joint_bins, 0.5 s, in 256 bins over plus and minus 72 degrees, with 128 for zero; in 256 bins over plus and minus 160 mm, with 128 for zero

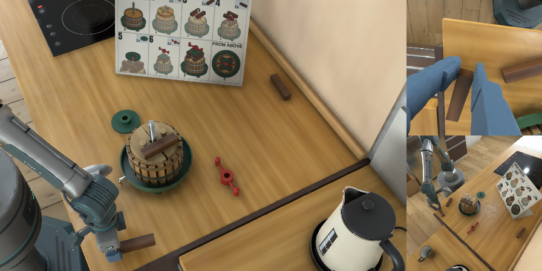R joints 39 20 108 0 52 -42, 419 -308 51, -1 1 -100, -6 100 1, 23. Torso joints 113. Base. Camera 520 -807 1166, 14 56 -81, 97 -24 1

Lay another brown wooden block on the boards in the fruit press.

111 115 125 128 143 210 1 128 128 128 128
